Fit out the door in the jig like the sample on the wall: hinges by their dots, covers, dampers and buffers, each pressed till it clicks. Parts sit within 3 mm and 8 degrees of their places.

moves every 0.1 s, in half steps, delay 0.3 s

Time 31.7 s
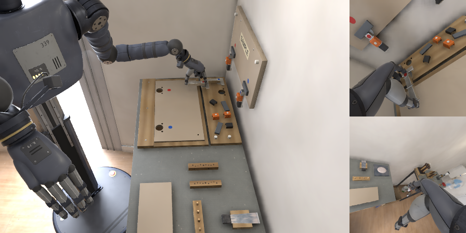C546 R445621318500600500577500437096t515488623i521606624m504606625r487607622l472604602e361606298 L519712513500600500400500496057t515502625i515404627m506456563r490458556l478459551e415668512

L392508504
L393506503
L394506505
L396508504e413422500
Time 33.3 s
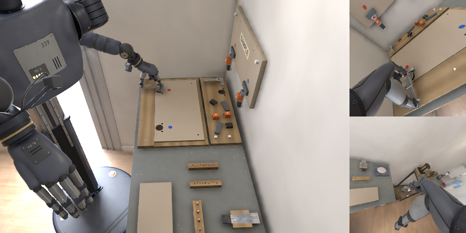C546 R445621318500600500577500437096t515488623i521606624m504606625r487607622l472604602e361606298 L467718515500600500400500496057t515502625i515404627m506456563r490457556l478458551e370637515

L500516500e503508498
L499514498e503508498
L500508500
L500502500
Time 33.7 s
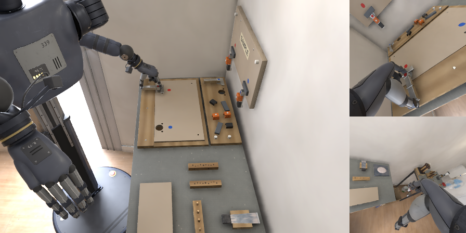C546 R445621318500600500577500437096t515488623i521606624m504606625r487607622l472604602e361606298 L467721515500600500400500496057t515502625i515404627m506456563r490457556l478458551e371638515

hold
hold
L500510500
L500520500
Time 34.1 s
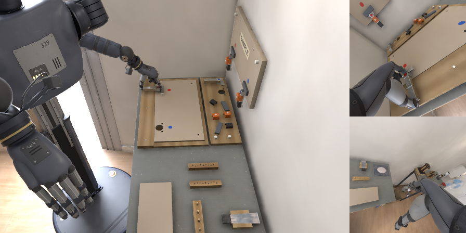C546 R445621318500600500577500437096t515488623i521606624m504606625r487607622l472604602e361606298 L467721515500600500400500496057t515502625i515404627m506456563r490457556l478458551e371638515

L498530501
L498538501
L499536503
hold
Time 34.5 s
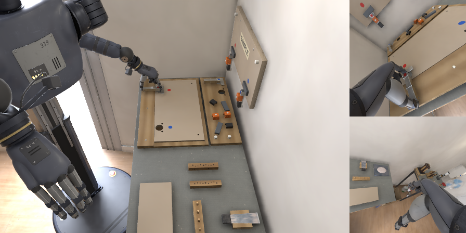C546 R444621318500600500577500437096t515488623i521606624m504606625r487607622l472604602e361606298 L467722515502600500400502496058t515503625i514405627m506456563r490457556l478458551e371639515

L499522503
L499512503
L499506503
L499502503
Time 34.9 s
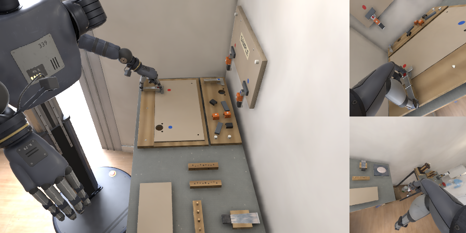C546 R444621318500600500577500437096t515488623i521606624m504606625r487607622l472604602e361606298 L467723514504600500400504497058t514503625i514404626m506456563r490457556l478458551e371639515

hold
hold
L500502500t500487502i501510502
L500500500t500496501i500504501
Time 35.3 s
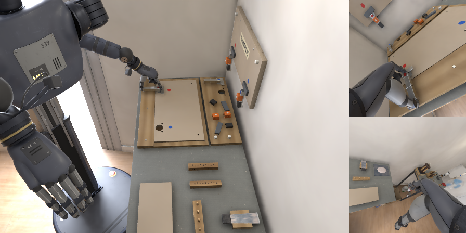C546 R445621318500600500577500437096t515488623i521606624m504606625r487607622l472604602e361606298 L467722515502600500400502496058t515503625i515404626m506456563r490457556l478458551e371639515

L500498500t500501500i500499500
L500494500t500502500i500499500
L500478500t500503500i500498500
L504460502
L526454507t500503499m500500502r500501502l500501501
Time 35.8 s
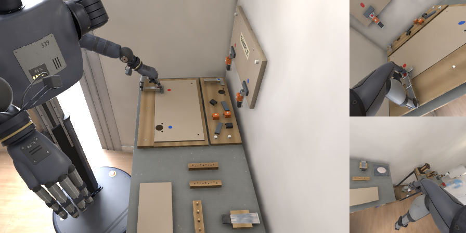C546 R445621318500600500577500437096t515488623i521606624m504606625r487607622l472604602e361606298 L467722515501600500400501496061t515504625i515402626m506456563r490457556l478458551e371639515

L554460511i500498499m500501506r500502504l500501504
L584476518t500502499i500497499m500500506r500504505l500501503
L604494522t500502500m500500506r500502506l501501505
L612500524m500500505r500500504e595550535
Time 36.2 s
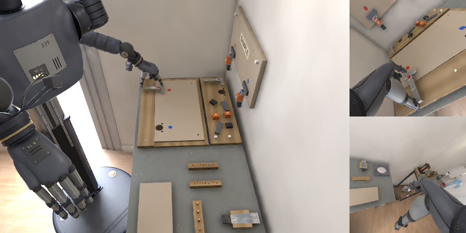C546 R445621318500600500577500437096t515488623i521606624m504606625r487607622l472604602e361606298 L471714516500600500400500496064t515507624i515401626m506456564r490457557l478459551e374637519

L611500522m500501504r500499503l500500503e594560514
L608500522i500499500m500500503r500500502l500500502e596554510
L608500522r500500502e602536516
L609498524r500500502
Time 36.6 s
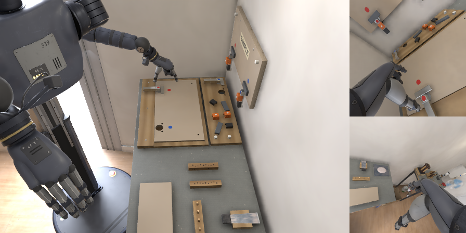C546 R445621319500600500577500437096t515488623i521606624m504606625r487607622l472604602e361606298 L492712520500600500400500497068t515510624i515398625m506456572r490460563l478460557e393647526

L609500524l501500501
L609500524
L609500524
L606500523l500501501
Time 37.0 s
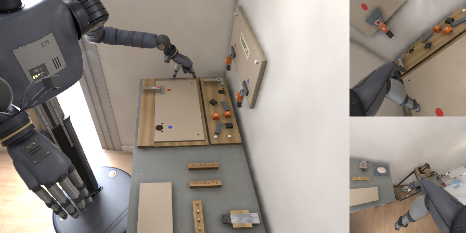C546 R445621318500600500577500437096t515488623i521606624m504606625r487607622l472604602e361606298 L516712525500600500400500496068t515510624i515397625m506456574r490460565l478460558e416653530

L600502520
L575512514
L544524510
L518520505
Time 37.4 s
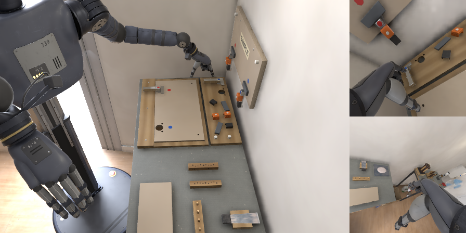C546 R445621318500600500577500437096t515488623i521606624m504606625r487607622l472604602e361606298 L536712529500600500400500497068t515510624i515397625m506456574r490459566l479461559e433653531

hold
L497500499
hold
hold
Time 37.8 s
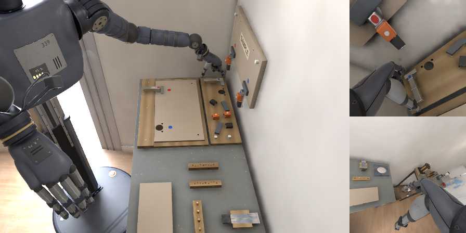C546 R445621318500600500577500437096t515488623i521606624m504606625r487607622l472604602e361606298 L548716532500600500400500496068t515510624i515397625m506456574r490460566l479461560e445652529

hold
L500514500
L497526499
L497528499
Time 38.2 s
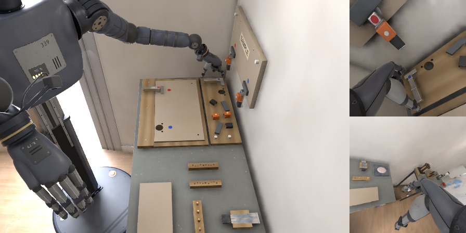C546 R445621318500600500577500437096t515488623i521606624m504606625r487607622l472604602e361606298 L548716532500600500400500496068t515510624i515397625m506456574r490460566l479461560e445652529

L499524498
L500516500
hold
hold
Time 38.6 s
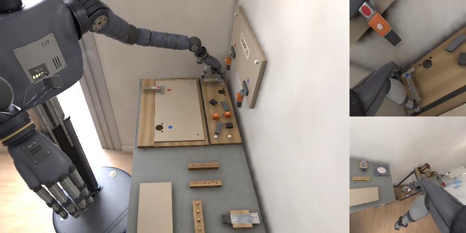C546 R445621318500600500577500437096t515488623i521606624m504606625r487607622l472604602e361606298 L547721532500600500400500496068t515510624i515397625m506456574r490460566l479461560e446654527

hold
Lt500493501i500505501
hold
Li501505500
Lt500496500i501504500
Lt500501500i500501500
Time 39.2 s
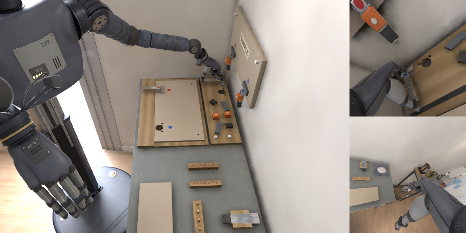C546 R445621318500600500577500437096t515488623i521606624m504606625r487607622l472604602e361606298 L547722532500600500400500496066t515508624i515398625m506456574r490460566l479461560e446654527

Lt500494501i500506502m500500499r500500499l500499499
Lt500487501i500513502m500500497r500500497l501500497
Lt500481502i500518502
L500492500m500500497r500500497l501499497
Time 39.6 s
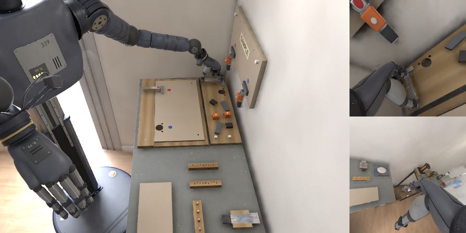C546 R445621318500600500577500437096t515488623i521606624m504606625r487607622l472604602e361606298 L547722532500600500400500496059t515503625i515403626m506456574r490460566l478461560e446654527

L500480500t501482501m500500497r500500497l501499497
L500470500i501517501m500500497
L500466500m500500497r500500497l500500498
L499464498
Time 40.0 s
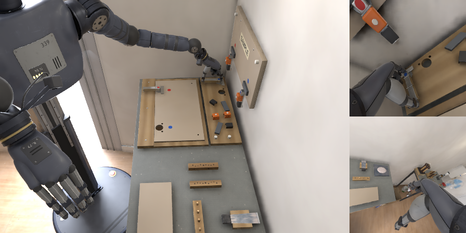C546 R445621318500600500577500437096t515488623i521606624m504606625r487607622l472604602e361606298 L547720532500600500400500496056t515502625i515405626m506456570r490460562l479460556e446654527

L498462497m500500497r500499497l500500498
L481470481
L453482452m500500497r500499498l500499498
L430494430
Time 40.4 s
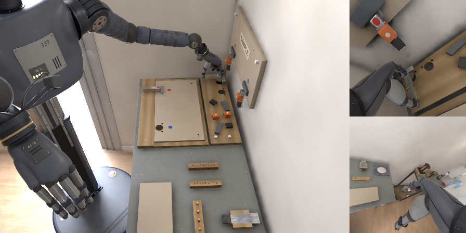C546 R445621318500600500577500437096t515488623i521606624m504606625r487607622l472604602e361606298 L547714531500600500400500496056t515501625i515405626m506456567r490460559l479460554e445652529

L421500420m500499498r500499498
L422504417
L422506417
L423508419
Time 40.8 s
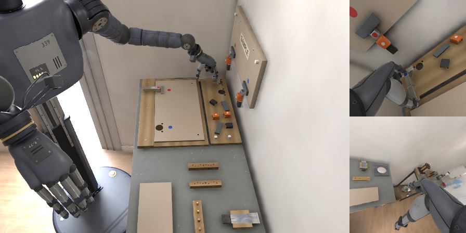C546 R445621318500600500577500437096t515488623i521606624m504606625r487607622l472604602e361606298 L535711519500600500400500496056t515501625i515405626m506456564r490458557l478459552e431656528

L423506419
L423506419
L422506417
L422506417
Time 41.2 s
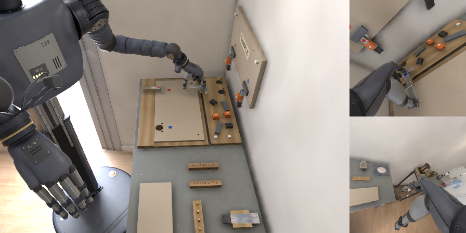C546 R445621318500600500577500437096t515488623i521606624m504606625r487607622l472604602e361606298 L518712501500600500400500496057t515501625i515405626m506455563r490458556l478459551e416661522

L423506419e443504472
L423506419r499499500l500499499e457486499
L424506420e468478513
L424506420e478478514
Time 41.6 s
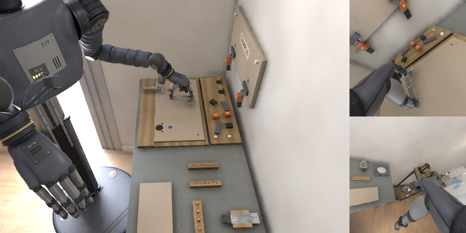C546 R445621318500600500577500437096t515488623i521606624m504606625r487607622l472604602e361606298 L501713483501600500400501496057t515501625i515405626m506455563r490458556l478459551e402664513

L421506420e486484511
L423506419e495490510
L424506420e504496507
L436508432e503502498
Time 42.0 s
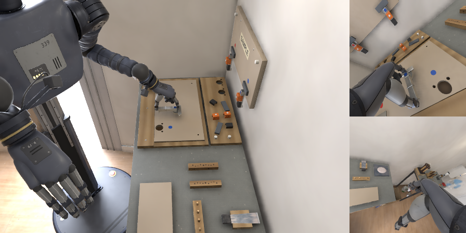C546 R445621318500600500577500437096t515488623i521606624m504606625r487607622l472604602e361606298 L485714466501600500400501496057t515501625i515405626m506455563r490457556l478458551e396660515

L452516450e502506492
L472518470e503506493
L488510489
hold
